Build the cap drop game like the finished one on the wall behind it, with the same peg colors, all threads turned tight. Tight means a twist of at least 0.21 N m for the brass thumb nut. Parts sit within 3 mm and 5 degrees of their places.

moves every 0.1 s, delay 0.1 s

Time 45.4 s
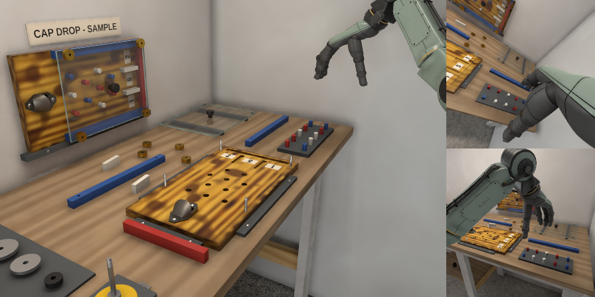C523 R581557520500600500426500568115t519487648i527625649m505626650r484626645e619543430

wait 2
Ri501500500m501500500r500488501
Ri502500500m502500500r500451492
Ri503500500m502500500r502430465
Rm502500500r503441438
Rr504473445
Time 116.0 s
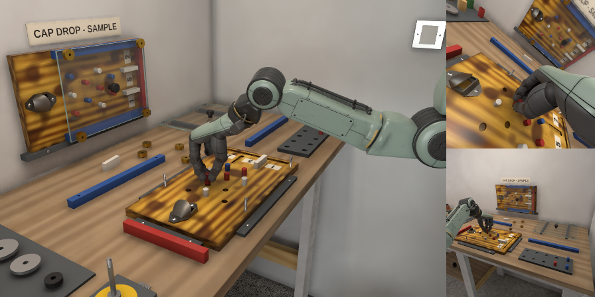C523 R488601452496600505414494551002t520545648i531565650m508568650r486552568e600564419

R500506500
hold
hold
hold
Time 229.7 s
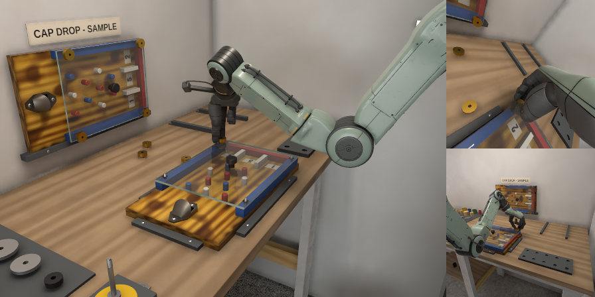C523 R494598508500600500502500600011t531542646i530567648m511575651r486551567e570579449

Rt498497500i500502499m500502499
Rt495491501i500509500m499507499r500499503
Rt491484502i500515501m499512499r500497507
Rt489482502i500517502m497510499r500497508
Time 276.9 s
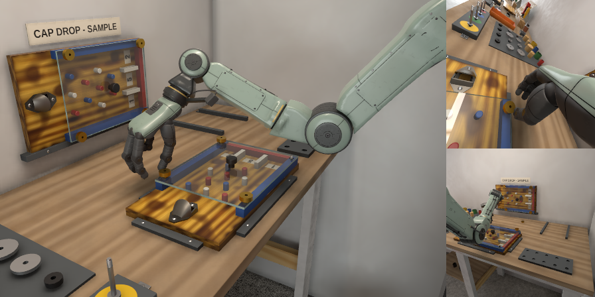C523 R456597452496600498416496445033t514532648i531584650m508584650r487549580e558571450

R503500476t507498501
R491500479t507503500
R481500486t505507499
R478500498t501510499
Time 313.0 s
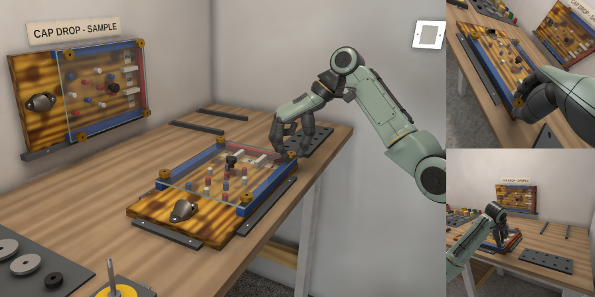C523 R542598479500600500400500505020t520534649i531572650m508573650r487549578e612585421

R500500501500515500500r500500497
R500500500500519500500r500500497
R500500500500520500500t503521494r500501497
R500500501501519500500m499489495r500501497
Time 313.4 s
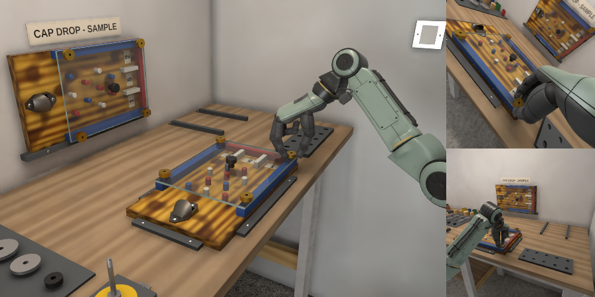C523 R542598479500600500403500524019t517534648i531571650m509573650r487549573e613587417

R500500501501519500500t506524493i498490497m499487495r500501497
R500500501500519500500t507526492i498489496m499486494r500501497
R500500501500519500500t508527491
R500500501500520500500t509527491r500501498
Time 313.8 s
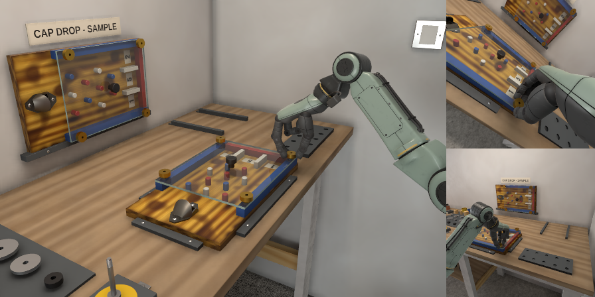C523 R542598479500600500414500551017t515535648i531570650m508573650r487550569e615588411

R500500500500518500500
R500500501501511500500
Rt511526492i497489496
hold
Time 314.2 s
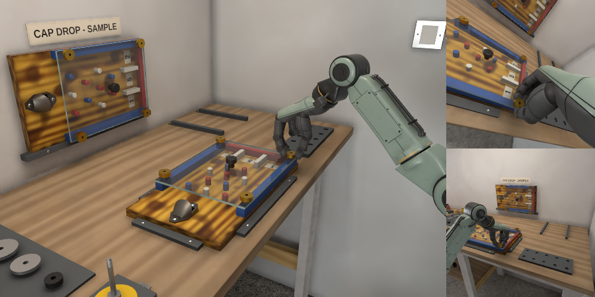C523 R542598479499600500428499570017t514536648i532569649m509573650r487551567e615589408

Rt513527491
R500500501499502500500
R500500501499509500500
R500500501500516500500
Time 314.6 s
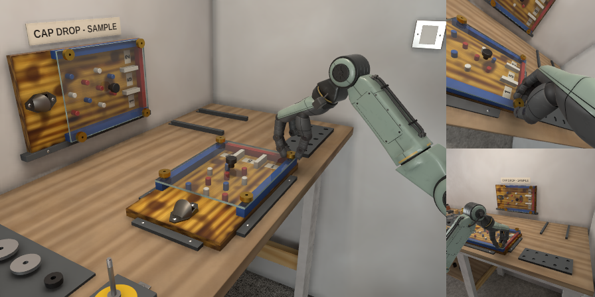C523 R542598479499600500429499571017t515535648i532570650m509573650r487551567e615589408

R500500501500519499500
R500500501500520499500t513527491m498485493
R501500501500520500500
R501500502500519500500t516527491
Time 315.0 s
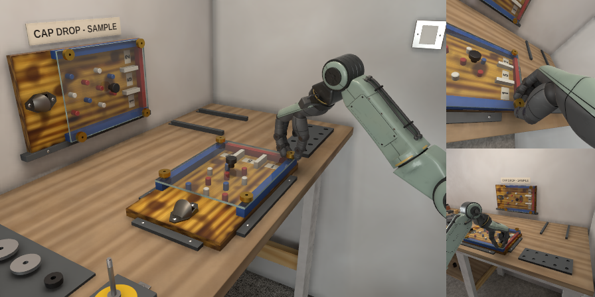C523 R542598479500600500449500586017t513535648i532568649m508574651r487551567e614589407

R501500502500512500500
Rt519528491
hold
R502500502500502499500
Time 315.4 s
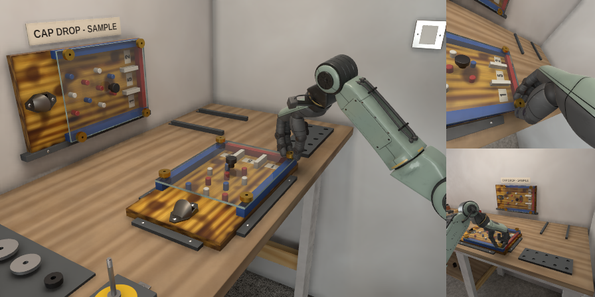C523 R542598479499600501464499593017t513535648i532568649m507574651r487551567e612589406

Rt510526491i497491496m500483492
Rt499523492i497490496m500481492
Rt489515494m501485494
Rt490511496i499495498m500488495r500500501
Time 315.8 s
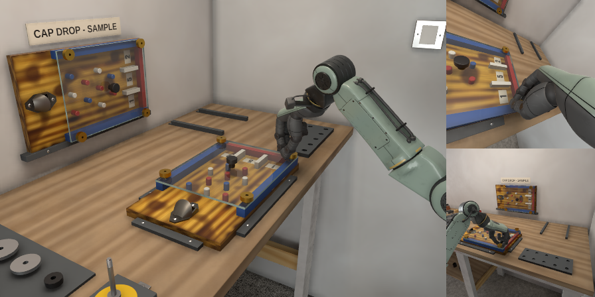C523 R541598479500600501465499594000t534548645i530564648m507571650r487551567e612589407

R504499500t489499500i500506501m501499498r500498505
Rt487484503i501514502m500510500r500500508
Rt490479503i502519502m501514500r500498510
Rt488479502i501516501m500514500r500498508
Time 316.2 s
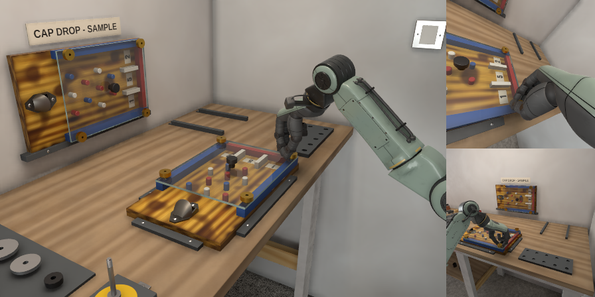C523 R541598479500600501465499594009t532543646i530570649m508574649r487550572e612588407

Rt488487500i500509500m500507500
Rt494497500m500502500
Rt499502500m500499500
Rt502504500
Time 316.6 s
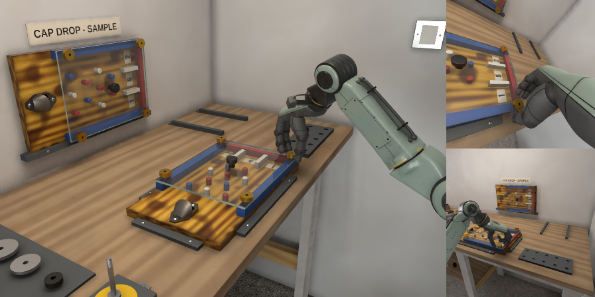C523 R542598480500600501466499594044t518523649i531585650m508586650r487548580e612588407

hold
hold
R500500500500492500500i500501500
R500500499500484500500t500504500i499498500m500498500r500501499
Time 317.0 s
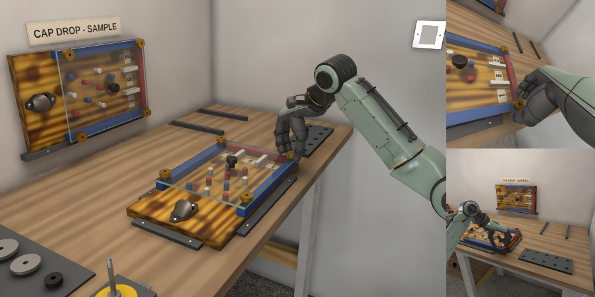C523 R542598479500600501466499594040t519527649i531586650m508585650r487548580e612588407

R500500499500481500500t500501500i500499500m500499500
R500499500500481500500t500502500i500499500m500499500
R500499500500482500500t501508499i500496500m500496499r500500498
R500500500500482501500t500501500i500501500m500499500r500500501
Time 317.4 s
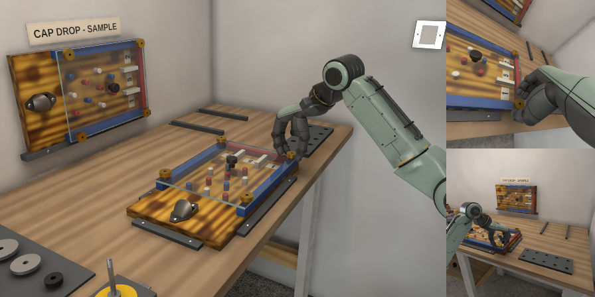C523 R542598479500600501442500581037t519528649i531585650m508584650r487549579e614589407

R500500500500481501500t500498500i500500501
R501500500500481500500i500501500
R502500500499482500500m500501500
R503500501499483500500
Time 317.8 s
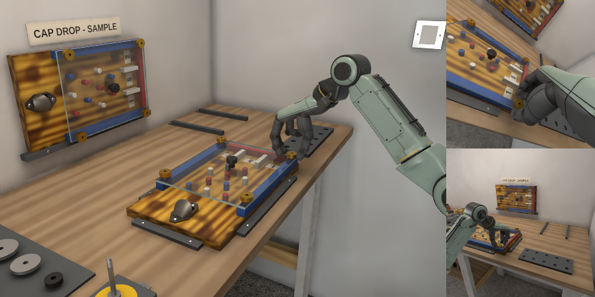C523 R542598479500600501421499562036t520529648i531584650m508583650r487549580e615589409

R502500501500489500500
hold
hold
Rt500501500i500499500m500499500
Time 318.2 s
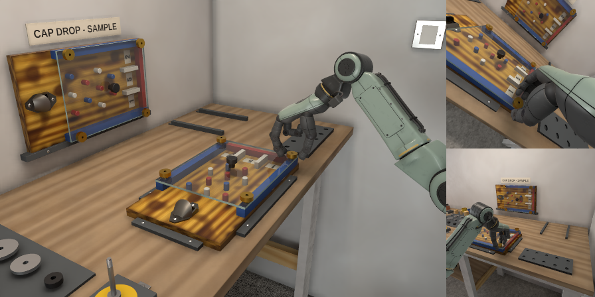C523 R543598479500600501412499547036t520528648i531584650m508584650r487549580e615588411

Rt500504500i500496500m500496500
hold
Rt500504500i500496500m500496500
Rt500503500i500496500m500496500
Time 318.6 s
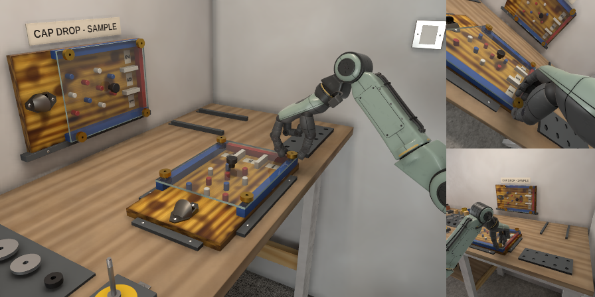C523 R543598479500600500412499548029t520532648i531580650m508580650r487549580e615588411

Rt500503500i500496500m500496500
Rt500499500i500496500m500496500
Ri500496500m500496500
Ri500496500m500495500
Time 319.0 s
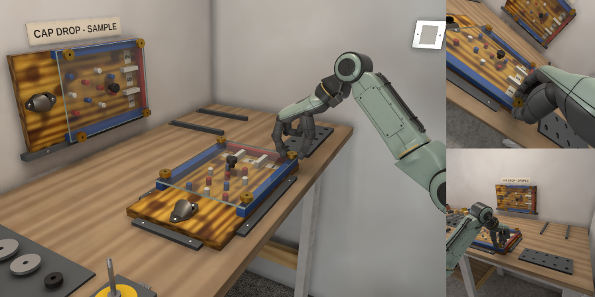C523 R543598479500600500412499548024t520532649i531575650m508575650r487549580e615588411

Ri500498500m500501500
Rt501510498i499497499m500497498r500500498
Rt502520495i499492497m499492496r500500496
R501500499500501500500t501520495
R500500500500507500500t501517495i499492497r500500496
R500500500500513500500i498491497m500491497r500500497
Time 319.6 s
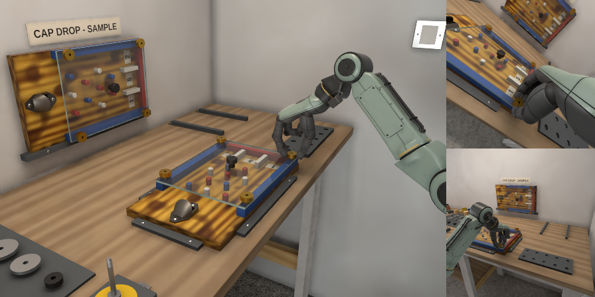C523 R543598479500600500412499548019t520535648i531573650m507573649r487549577e615588411

R500499500500516500500t502518495i498490497r500500497
R500499500500517500500t502516495i498491497m500493497r500501497
R500500500500517500500t504516496m500492497r500501497
R500500501500516500500t506518495i498491497r500501497
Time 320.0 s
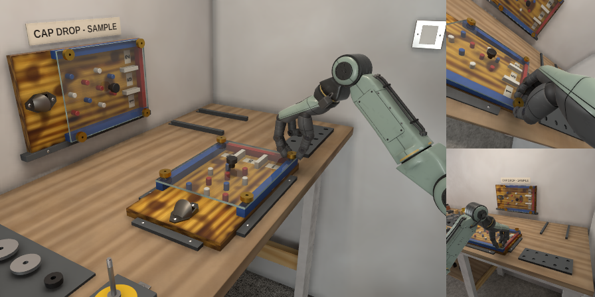C523 R543598479500600500425500567018t517536648i531572649m508573649r487549573e615589408

R500499501500516500500t507520494i498490497m500490496r500501497
R501499501500517500500t509523493i498489496m500489495r500501497
R501500501500517500500t510524492i497489496m499487494
R501499501500516499500r500501499
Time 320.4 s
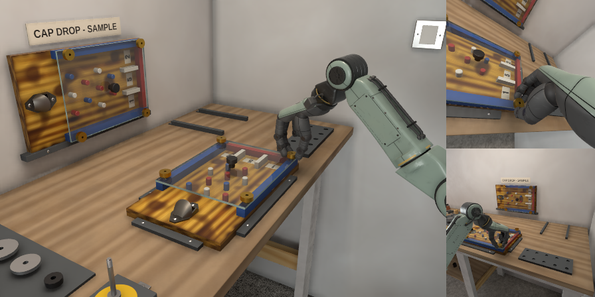C523 R543598479499600500444500583017t514536647i532571649m508573649r487551569e615589407

R501499501500510499500t512524493
R501499501501504500500
hold
R502499501500501500500t514525492
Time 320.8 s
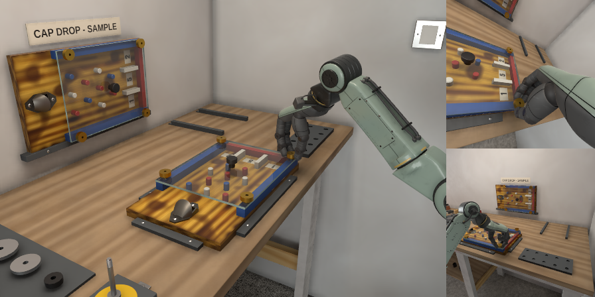C523 R542598479500600501456499590017t514536648i531571649m507573649r487552568e614589406

Rt511519495i498492497m500490496
Rt504506499i499497499m500496499
Rt499500500i500501500m500501500
Rt500499500
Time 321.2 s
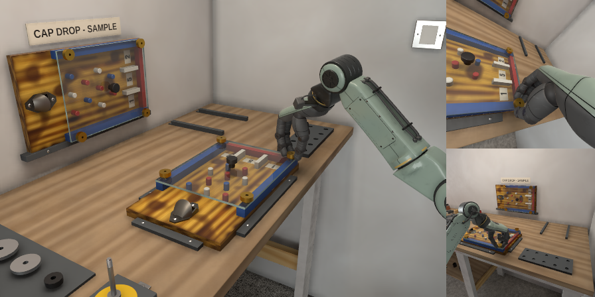C523 R542598479499600501456499590018t514536648i531571649m507574650r487552568e614589406

hold
Rt500499500i499500500m500501500
Rt500498500i500502500m500503500
Rt502494500i500508500m500507500r500499503
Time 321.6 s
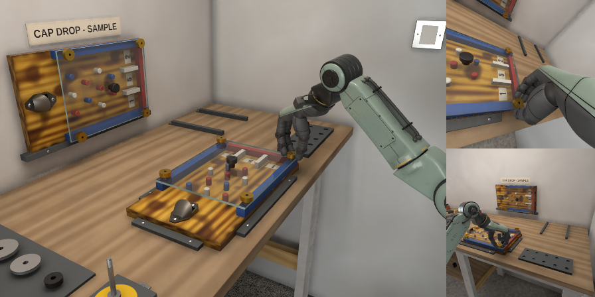C523 R543598479500600501457499590022t514533648i531574650m507575650r487552568e614589406

Rt504494500i499511500m500508500r500497507
Rt504497500i499508500r500497508
Rt503500500i499503500m501503500r500498507
Rr500500505
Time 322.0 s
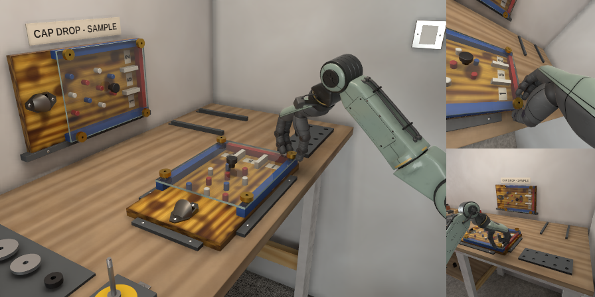C523 R543598479500600501457499590037t517528648i531584650m507583650r487548575e614589406

hold
Rr500500502
Rt501500500
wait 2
R500490500
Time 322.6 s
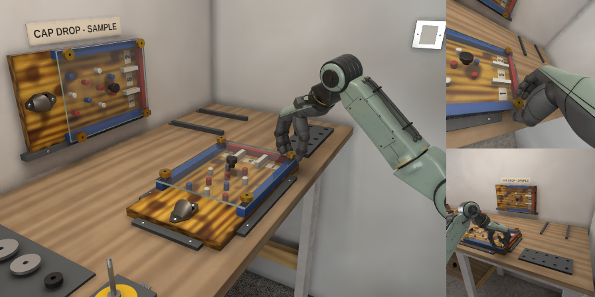C523 R543598479500600501457499590036t519529648i530584650m508584650r487548580e614589406

R497481502
R485481509500498500500
R473487517500495499500
R463494522499494499500
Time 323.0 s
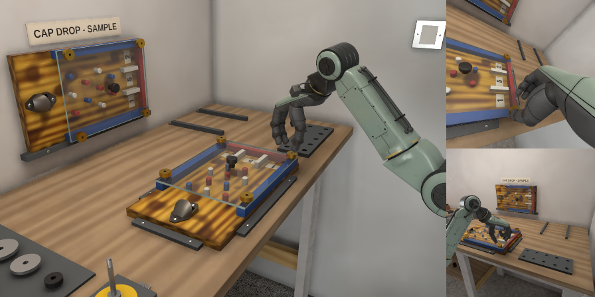C523 R539591481500600501455499589036t519529648i530584650m508584650r487548580e609587410

R458498525500493500500
R458499526500492501500
R458499525500493501500
R458499525501493501500
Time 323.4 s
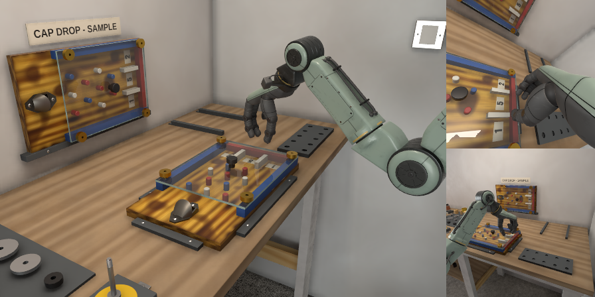C523 R521590492501600499445501584036t519529648i530584650m508584650r487548580e596581421

R458500525501492501500
R460501524501493501500
R464502522501494501500
R473506516501495501500
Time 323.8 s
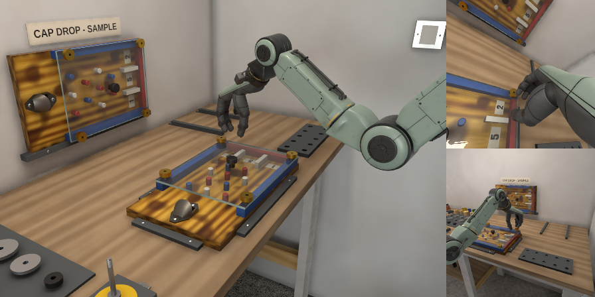C523 R503590503501600500437501578036t519529648i530584650m508584650r487548580e584572431

R482509511
R491507505
R497503501
R500501499500499501500
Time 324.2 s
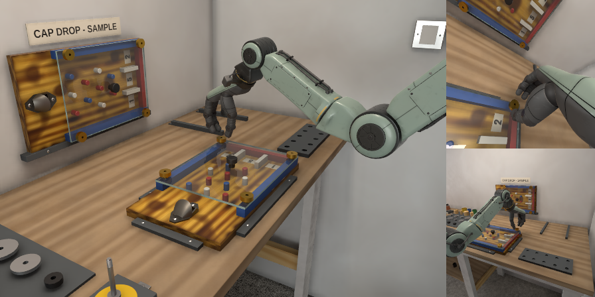C523 R496593507501600500434500575036t519529648i530584650m508584650r487548580e579567435

hold
hold
R500508501500502500500
R500515501500503500500
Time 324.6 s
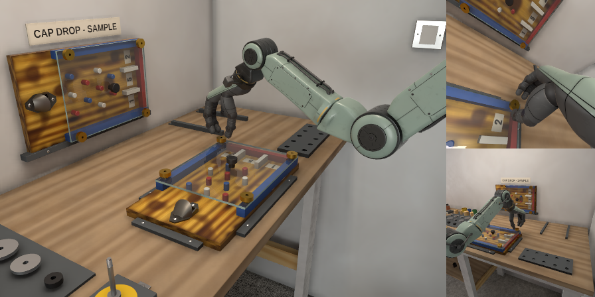C523 R496593507500600500434500575036t519529648i530584650m508584650r487548580e580567435

R499513500
R499506499
R500502500
hold
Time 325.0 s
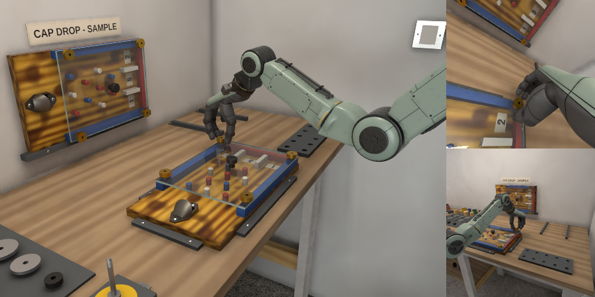C523 R495598507500600500436500576036t519529648i530584650m508584650r487548580e580568434

hold
Rm500499500
Rt500503500i500496500m500495500
hold
Ri500496500m500495500
Rt500503500i500496500m500495500
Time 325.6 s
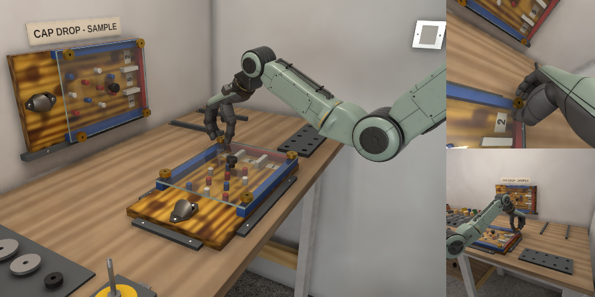C523 R496598507500600500436500576031t519531648i530581650m508580650r487548580e580569434

Ri500496500m500495500
Ri500496500m500495500
Rt500498500i500496500m500495500
Ri500496500m500498500
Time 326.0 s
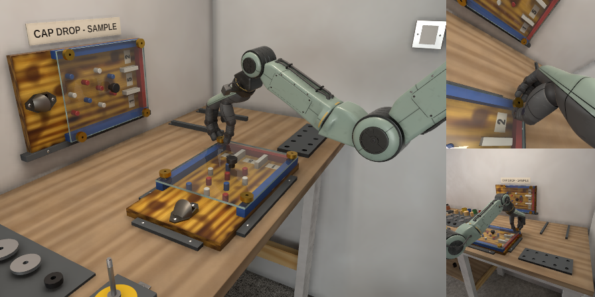C523 R496598507500600500436500576024t519533648i530576650m508574650r487548580e580569434

Rt500500501i500501500
Rt501509499i500498499m500496498r500500498
Rt502516497i499494498m499493497r500500496
R500500499500501500500t501513496
R500499500500507500500t501513496m499493497r500500496
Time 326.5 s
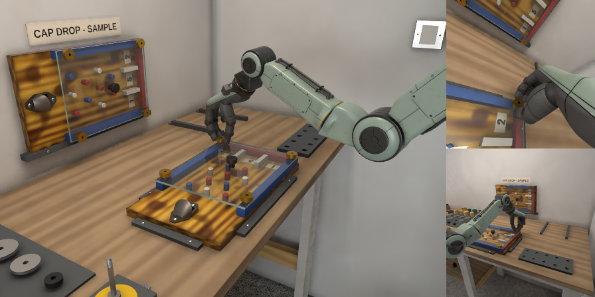C523 R496598507500600500436500576020t520534648i531575650m508572650r487548578e580569434

R500499500500513500500t501515496i499492498m500492497r500500497
R500499500500516500500t502515496r500500497
R500499500500517500500t503517496i499491498m500490497r500501497
R500499500500517500500t505518495i498491497m499490496r500501497
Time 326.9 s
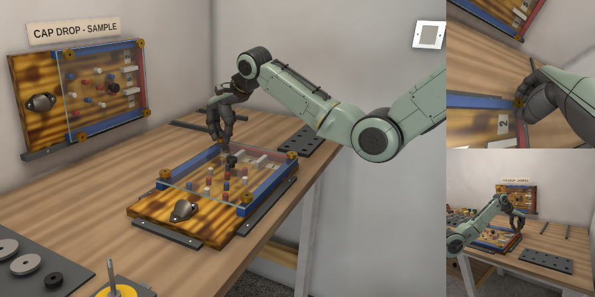C523 R496598507500600500449500586019t517535648i531573650m508572650r487548573e579568433

R500499500500516500500t506521494i498490497m499488495r500501497
R500499499500516500500t508524493m499487494r500501497
R500499499500517499500t509525492i498489496
R500499500500517499500m499486493r500501498
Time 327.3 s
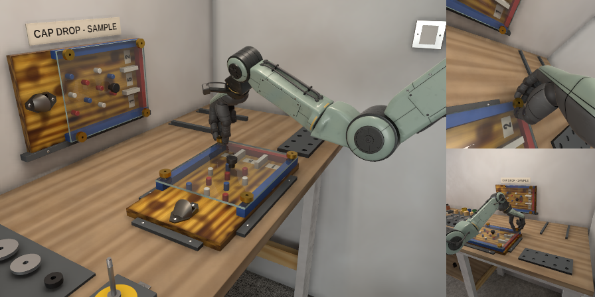C523 R496598507499600500472500596018t515535648i531572649m508572650r487550569e575567431

R499499500500516500500t510525492r500502499
R500499499500510500500
hold
Rt512525492
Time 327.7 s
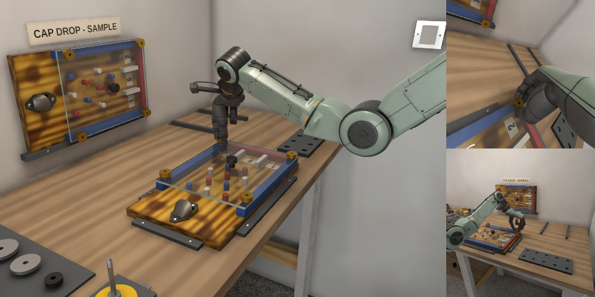C523 R496598507500600500492500600017t514535648i531572649m508572650r487552567e572564431

hold
R500499500500502500500
R500499500500508500500t514525492
R500499500500514500500
R499499500500517500500
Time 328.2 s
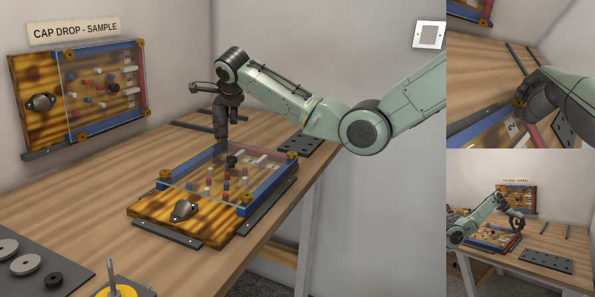C523 R496598507500600500497500600017t514535648i531572649m507572650r487552568e571563431

R498499500500518500500i497488496m500490496
R498499500500518500500
R498499500500516500500t515525492m500492497
R498499500500511500500
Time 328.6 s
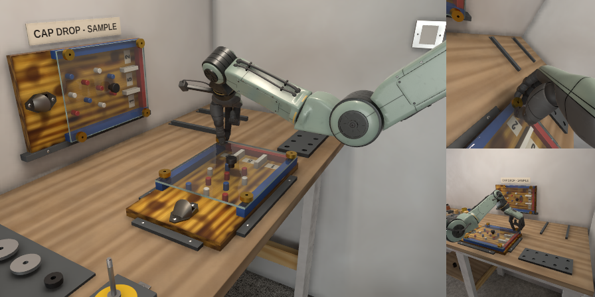C523 R496598507500600500522500598016t515536648i531573650m507568648r487552568e565558432

hold
hold
Rt512519495i498489496m500494497
Rt504507499i499496499m500498499
Rt500499500i500501500m500501500
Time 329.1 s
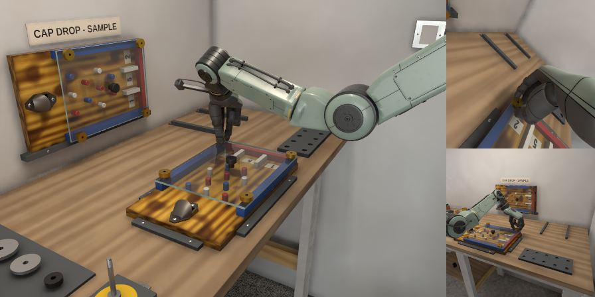C523 R496598507500600500530500595016t514536648i531573650m508568649r487552568e563556433

hold
Rt501499500i500501500m500501500
R499500500i500501500
R499500500500500500500t502498500i500503500m500503500
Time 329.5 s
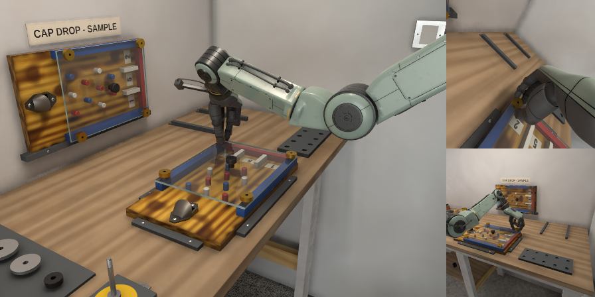C523 R496598507500600500531500595020t513533648i531575650m507570649r487552568e563556433

Rt504494500i499507500m500510500r500498503
Rt506492500i500508500m500515500r500499506
Rt504495501i500505500r500499506
Rt502500501m501505501r500499507
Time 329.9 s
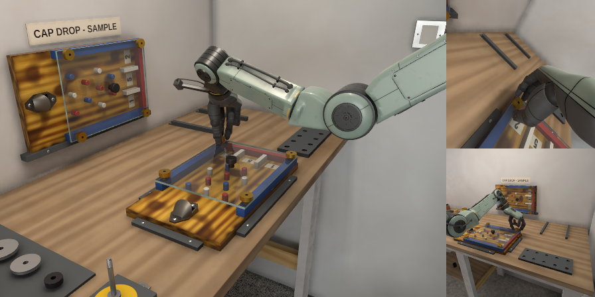C523 R495598507500600500531500595037t518527648i531583650m508582649r487550572e563556433

Rm501500501r500499506
Rt501502500r500498505
Rm500499500
hold
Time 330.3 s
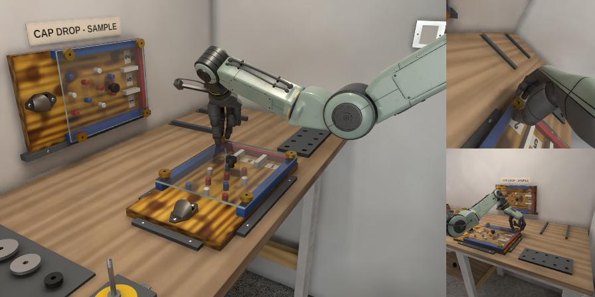C523 R495598507500600500531500595037t519528649i531583650m508584650r487549579e563556433

hold
R500489500t500497500i500504500m500503500
R501476500t500493500i500507500m500506500
R502464499t500490500i500510500m500509500
R504458497t500491500i500509500m500509500
